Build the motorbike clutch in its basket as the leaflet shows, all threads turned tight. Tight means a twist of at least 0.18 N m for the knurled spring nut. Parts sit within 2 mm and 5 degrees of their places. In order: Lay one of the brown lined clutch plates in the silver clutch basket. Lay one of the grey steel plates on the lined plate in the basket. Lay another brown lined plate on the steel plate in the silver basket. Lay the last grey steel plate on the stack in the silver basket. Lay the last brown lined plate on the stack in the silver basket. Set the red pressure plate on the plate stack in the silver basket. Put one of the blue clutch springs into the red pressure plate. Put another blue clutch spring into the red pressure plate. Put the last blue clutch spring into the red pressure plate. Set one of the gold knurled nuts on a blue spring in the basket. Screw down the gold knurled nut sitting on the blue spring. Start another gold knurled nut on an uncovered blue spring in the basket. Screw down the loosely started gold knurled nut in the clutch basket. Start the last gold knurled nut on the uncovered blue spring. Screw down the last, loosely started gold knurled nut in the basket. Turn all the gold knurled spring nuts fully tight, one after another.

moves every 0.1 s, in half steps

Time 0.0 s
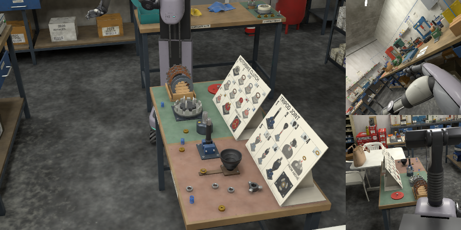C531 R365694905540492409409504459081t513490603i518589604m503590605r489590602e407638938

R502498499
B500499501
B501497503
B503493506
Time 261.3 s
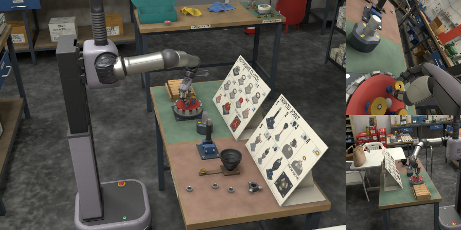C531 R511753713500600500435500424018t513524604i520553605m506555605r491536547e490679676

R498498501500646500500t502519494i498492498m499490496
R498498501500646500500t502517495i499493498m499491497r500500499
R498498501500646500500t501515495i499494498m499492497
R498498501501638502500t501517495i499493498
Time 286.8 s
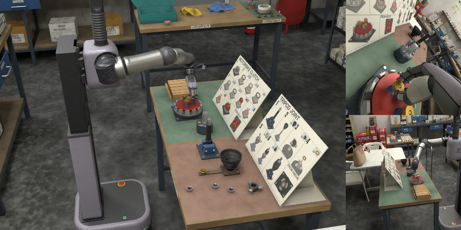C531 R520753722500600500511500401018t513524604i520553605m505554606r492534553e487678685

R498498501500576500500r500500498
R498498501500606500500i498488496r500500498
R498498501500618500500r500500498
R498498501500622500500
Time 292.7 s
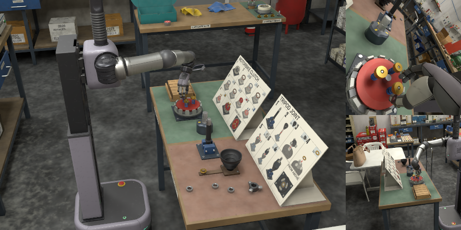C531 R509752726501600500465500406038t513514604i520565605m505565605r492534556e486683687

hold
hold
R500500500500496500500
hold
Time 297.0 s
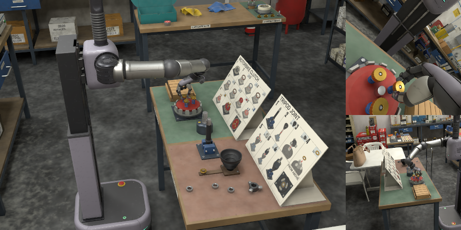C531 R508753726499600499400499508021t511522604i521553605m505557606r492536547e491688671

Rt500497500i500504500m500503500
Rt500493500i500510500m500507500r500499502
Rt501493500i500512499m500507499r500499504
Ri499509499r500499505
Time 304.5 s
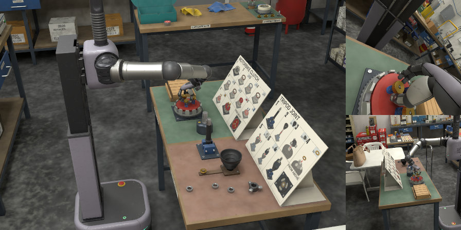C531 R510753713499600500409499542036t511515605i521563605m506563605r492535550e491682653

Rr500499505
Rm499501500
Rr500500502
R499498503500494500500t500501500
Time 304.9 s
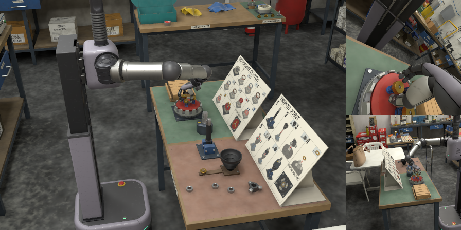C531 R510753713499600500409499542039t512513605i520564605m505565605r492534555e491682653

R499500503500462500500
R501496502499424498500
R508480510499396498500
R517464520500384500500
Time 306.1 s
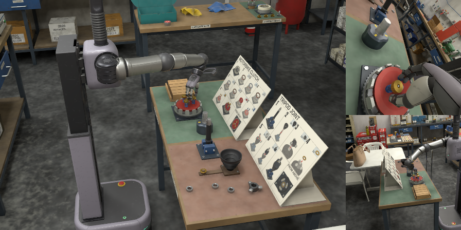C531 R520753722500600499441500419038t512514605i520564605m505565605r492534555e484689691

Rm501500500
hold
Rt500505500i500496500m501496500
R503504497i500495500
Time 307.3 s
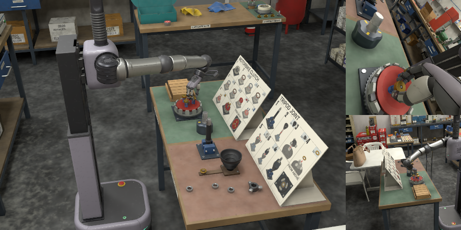C531 R521754721500600499425500434019t512523604i520553605m506556605r492534555e483692694

R496498501500550500500t503525491i498490496m499488495r500500497
R496498501500548500500t503526490i498488496m499486494
R496498501500548500500
R494498502500550500500t505525490r500500498e508504487
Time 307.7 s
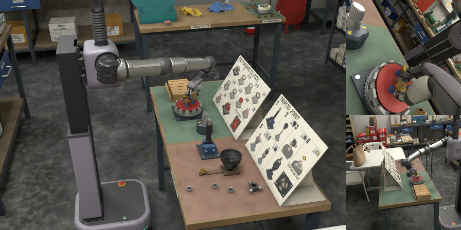C531 R521754721500600499410500457016t509525604i520551605m505557605r492534552e482695695

R495498504500548500500t507525490r500500498
R496498506500536500500t509525490i498492497m499485494r500500498
hold
Rt512525490m499484493r500500498
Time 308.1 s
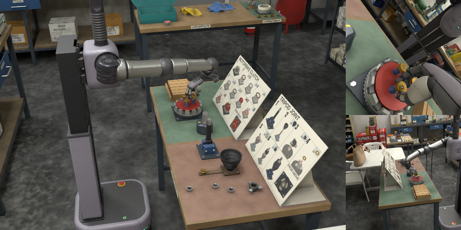C531 R521754721500600499404500473016t506526603i520550604m506557606r492534550e483695692

hold
hold
R499490503t511519494i499494498m498487495
R502480499t504507499i499498500m499496499
R503474497t500499500i500501500m500501500r500500501
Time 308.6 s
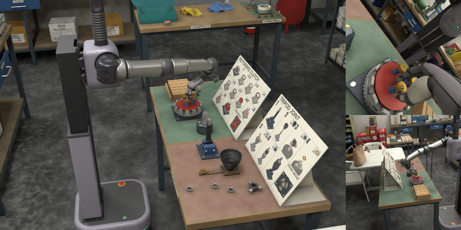C531 R521753721500600499403499474016t506526604i520550605m506558606r492534549e484695691

R502468499t500498500i500502500m500502500
R499472503t499496499i500503499m500502499
R495482504t499495500i500504500m500503499
R494490506t502490500i500511500m500507499r500500503
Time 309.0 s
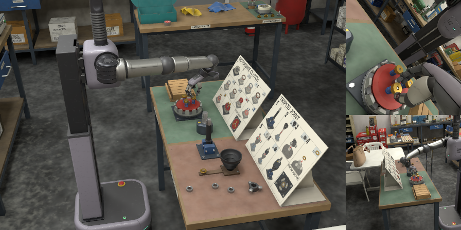C531 R522749721500600499403500475023t506522603i520554604m506561606r492534550e485692689

R494494506t504492501i500510501m499504500r500500504
Rt505494501r500500504
R495498504r500500503
Rt503499500i500502500m500499500r500500502
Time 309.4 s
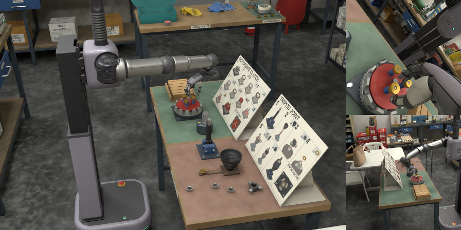C531 R521749722500600499403500475038t511514604i520563605m505565605r492534554e485691688

Ri500501500
Rr500500501
hold
R498510501500494500500
R498528501500486500500
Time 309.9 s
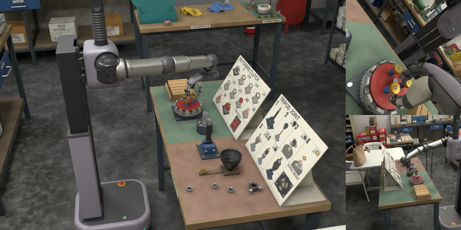C531 R521750722500600499404500473038t513514604i520564605m505565605r492534555e485691688

R498534501500482500500
R498524501
hold
hold
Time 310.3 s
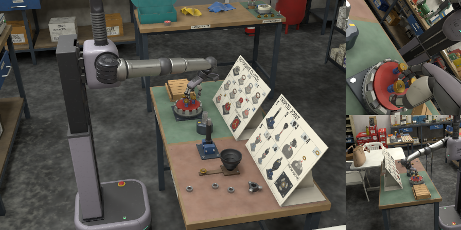C531 R521754722500600499406500467038t513514604i520564605m505565605r492534555e482696694

hold
hold
R496498501t500504500i500496500m500495500e508490487
R494496502t500505500i500495500e514486479
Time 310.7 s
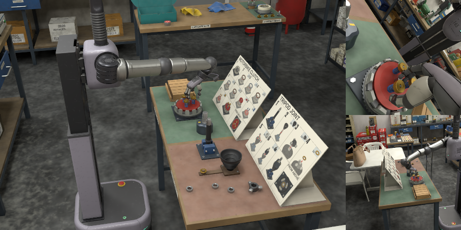C531 R521754722500600499406500466035t513515604i520563605m505562605r492534555e482696694

Ri500495500m500495500
R496496499500502500500t500504500i500495500m500495500
R498496501500514500500t500504500i500495500m500495500
R498498501500530500500i500495500m500495500
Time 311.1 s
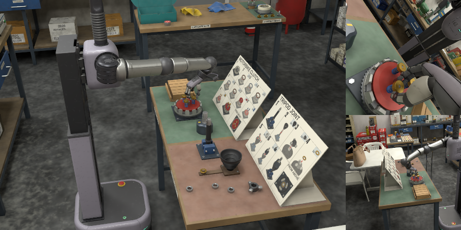C531 R520753722500600499405500470024t513520604i520556605m505556605r492534555e484694691

R498498501500542500500t500504500i500495500m500495500
R497498499500548500500t500504500i500495500m500494500
R498498501500550500500i499498499m500497499
R500498500500550500500t502514496i498494497m499493496r500500498
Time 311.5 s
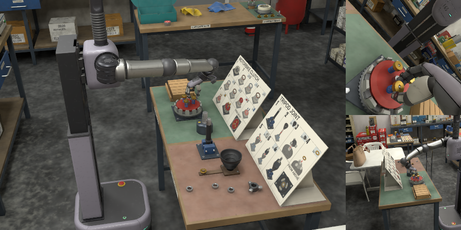C531 R520753722500600499400500492020t511521605i520553606m506554606r492534555e487692684

R500498500502550499500t504524491i498490496m499489494
R500498500502550499500t505526490i498488496m499488494r500500497
R498498501502550499500t506525490i498487496m499485494
R497498503500546500500m499484493r500500498
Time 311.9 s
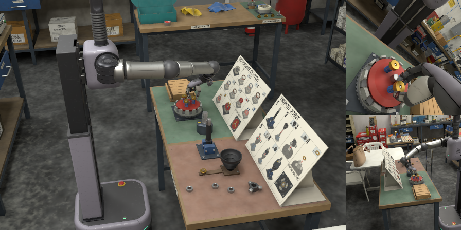C531 R520753721500600500402500520017t509524604i520552605m505555605r492534553e490690675

R497498503500534500500t508524491r500500498
Rr500500498
R499498504
Rt510525490i498490496r500500498
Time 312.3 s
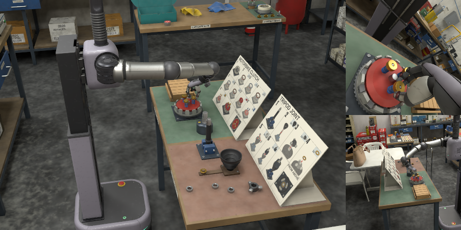C531 R520753721499600499406500534016t508524604i520551605m504554605r492534550e491690670

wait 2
Rt505513496i499494498m501492497
Rt500499500i500499500m500499500r500500501
Rt500498500i500501500m500501500
Rt500497500i499503500m499502500
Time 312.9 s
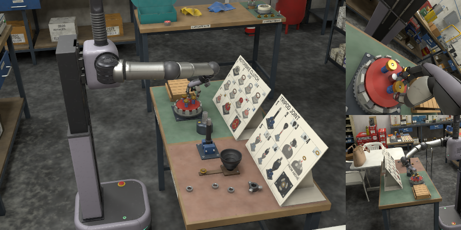C531 R520753722499600500406500534019t508522604i521552605m504555606r492534550e491690670

Rt500497500i500504500m499504500
Rt502493500i500508500m500508499r500500502
Rt503493501i500511500m501508500r500500503
R498498501t503495501i499509500r500500504
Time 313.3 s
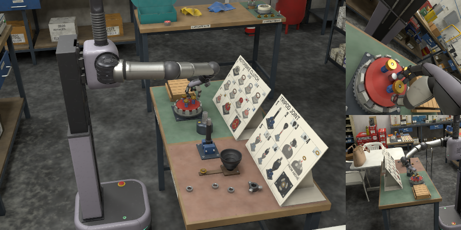C531 R520753722500600500406500534033t509516604i521561605m504562605r492534552e491690670

Rt503497500i499504500m501503500r500500503
Rt502499500r500500502
hold
Rm501500500r500500501
R498498501500480500500
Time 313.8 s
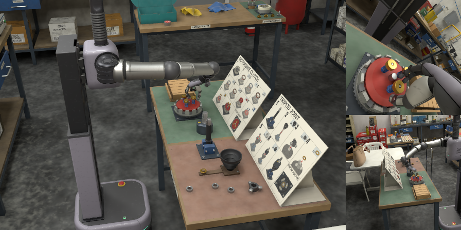C531 R521753722500600500406500534039t512514604i520565605m505565605r492534555e491690670

R498500501500446500500
R490490503500414500500
R480470509500394500500
R459462516500386500500m500502500
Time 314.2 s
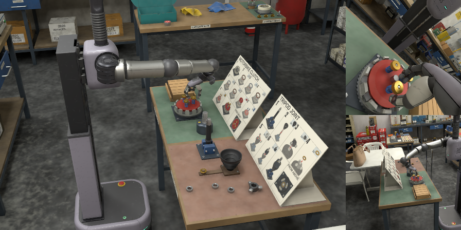C531 R520752722500600500400500497038t512514604i520565605m505564605r492534555e488691681

R432470524500384500500
R428496524497384499500
R443522519497384499500
R466532511498404501500
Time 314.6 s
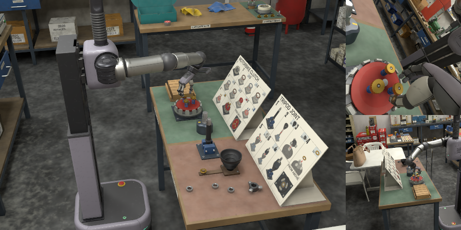C531 R510750726501600500423500436039t512514604i520565605m505565605r492534555e487685685

R485524505500440500500
R494512502501472502500
hold
R498500501500498500500
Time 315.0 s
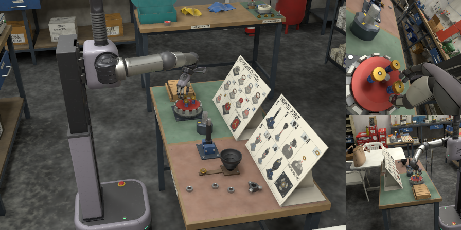C531 R508753726500600500442500418039t512514604i520565605m505565605r492534555e486685687

hold
Rt500504500i500496500m500496500
Rt500505500m500495500
Ri500495500m500495500
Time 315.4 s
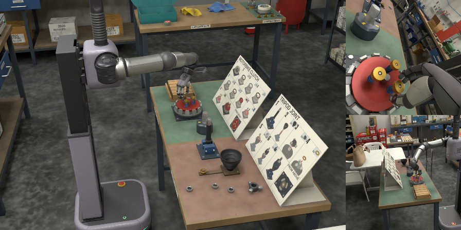C531 R508753726500600499442500418034t512516604i520562605m505562605r492534555e486685687

Rt500504500i500496500m500495500
Rt500504500i500496500m500495500
Rt500504500i500496500m500495500
Rt500504500i500496500m500495500
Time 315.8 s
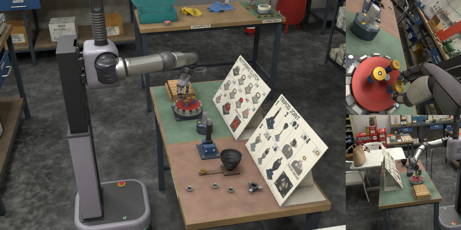C531 R508753726500600500442500418025t512520604i520558605m505557605r492534555e486685687

Rt500504500i500496500m500495500
Rt500499500i500496500m500500499
Rt500501500i499500500m500498499
Rt501512497i499496499m500494498r500500499
Rt502522493i498492497m500489496r500500497
R498498501500502500500t503527489i498488495m499487494
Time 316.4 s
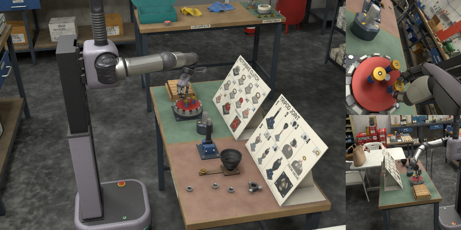C531 R508753726500600500442500418018t513524604i520554605m506554605r492534553e486685687

R498498501500516500500t502525490m499487494
R497498499500530500500t501518494i499491498m499489496r500500498
R496498499500542500500r500500498
R496498501500546500500t502520493i499491497m500488495r500500498
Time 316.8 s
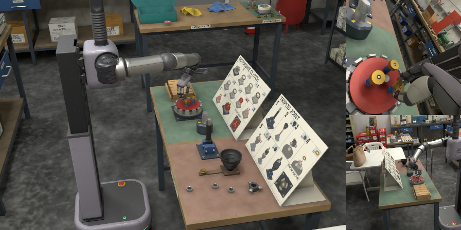C531 R508753726500600499430500429018t511524604i520553605m505554605r492534551e487686686

R496498501500548500500t504523492i499490497m500487495r500500498
R496498501500550500500t505526490i498489496m499485493r500500498
R497498503500550500500t507526490r500501498
R497498503500550500500i498491497
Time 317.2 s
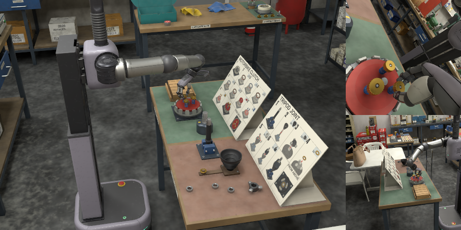C531 R508753726500600499413500450017t509524604i520552605m505555606r492534549e488687684

R495498504500550500500r500501499
R497498503500548500500
R497498503500536500500
Rt510525490i497490496m501486494r500501499
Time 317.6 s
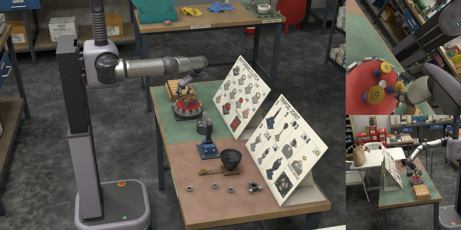C531 R508753726500600499404499471016t507525604i521552605m504554605r492535548e489688680

hold
hold
Rt512525490
hold
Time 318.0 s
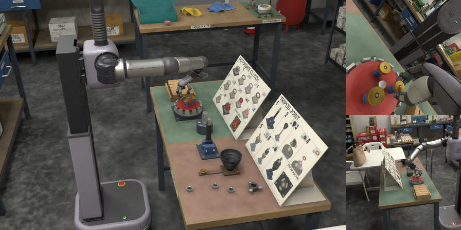C531 R508753726500600499403499474016t508525604i521552605m505554605r492536547e489688679

R497498503500506500500
R496498501500518500500
R498498501500528500500
R498498501502536499500t512525490i497489496m499485493
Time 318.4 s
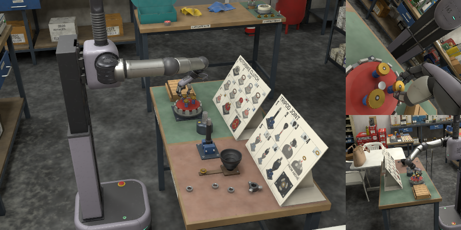C531 R508753726499600499401499483016t509525604i521552605m506554605r492536547e489688678

R496498501499532498500
hold
hold
R499498503500504500500t512526489i497489496
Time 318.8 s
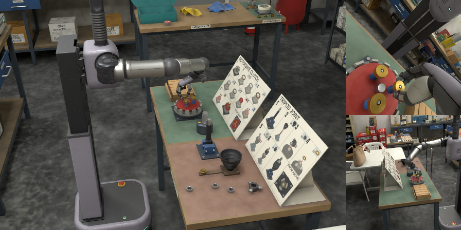C531 R508753726500600499400500494016t510524604i521552605m505554605r492536547e490688675

hold
hold
hold
R496498501500514500500e504492492
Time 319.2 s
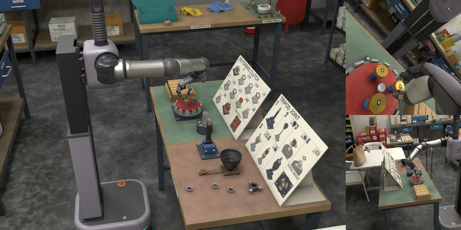C531 R508753726499600499400499495016t511524604i521552605m505554605r492536547e490688675

R496498501500524500500
R496498501500534500500
R496498501500536500500
R498498501500528500500t512526489i497488495
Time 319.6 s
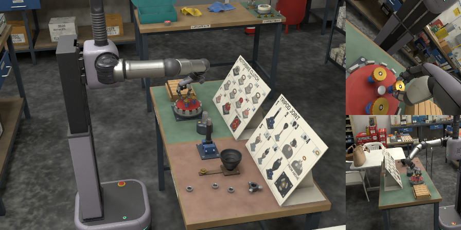C531 R508753726499600499401499511016t511524604i521552605m505554605r492536547e491687671

hold
hold
R497498503
hold
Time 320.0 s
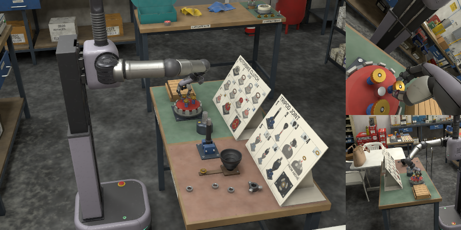C531 R508753726499600499401499515016t512524604i521552604m505554605r492536547e491686670

hold
Rt506514496i498494498m500492497
Rt499500500i500499500m500499500
Rt500499500i500502500m500501500
R499498503t501498500i500503500m500503500
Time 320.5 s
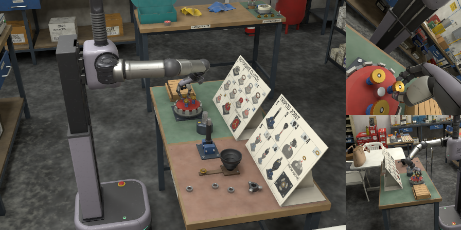C531 R508753726499600500401499516020t511522604i522554605m505555606r492536547e491686670

Rt502497500i500504500m500504500
Rt501493500i500508500m500507500r500499502
Rt501492500i499511500m500508500r500499504
Rt500494500i498508500r500498505
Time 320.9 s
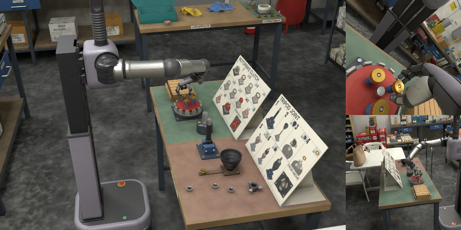C531 R508753726499600500401499516036t512515604i521563605m505563606r492535550e491686670

Ri498503500r500499505
Rr500499504
Rr500500503
hold
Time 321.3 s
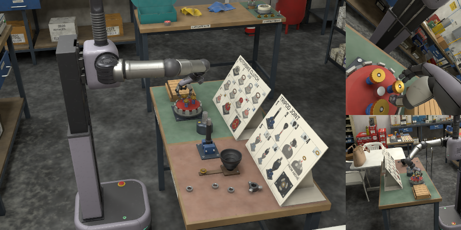C531 R508753726499600500401499516039t512513604i520564605m505565606r492534555e491686670

R498488494499478498500t500501500
R501470485499438498500
R505464463499400498500
R510472434500380500500
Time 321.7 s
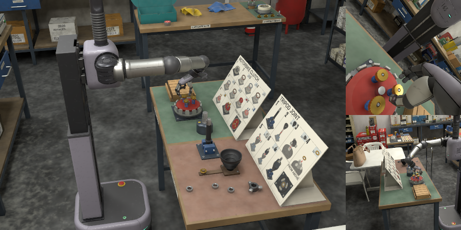C531 R509749723501600500402501481038t512514604i520564605m505565606r492534555e491684673

R512496427500372500500
R508520441498370501500
R503530465498390501500
R500522487498428501500
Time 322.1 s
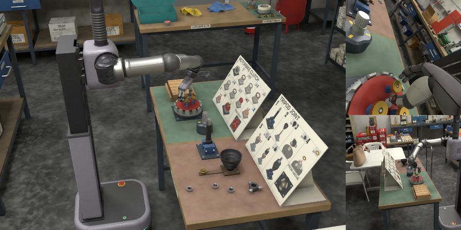C531 R510752713501600500435500424038t512514604i520564605m505565606r492534555e490682674

hold
hold
hold
R498500501
Rt500504500i500497500m500495499
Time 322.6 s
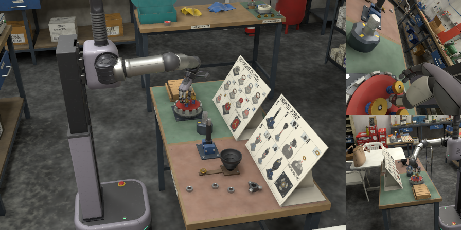C531 R511753713501600500443500418038t512514604i520564605m505565606r492534555e490681675

Rt500505500i500496500m500494499
hold
Rt500504500i500496500m500495500
Rt500504500i500496500m500496500
